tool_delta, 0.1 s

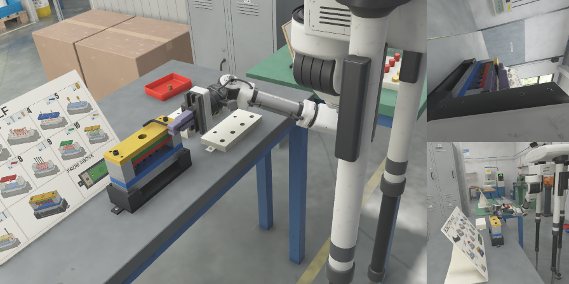R -150 542 877, -61 0 -79, 1 -100 -1, 5. Base. Camera 698, -6 56 83, 99 10 0

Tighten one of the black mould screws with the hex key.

R500520498505504496495
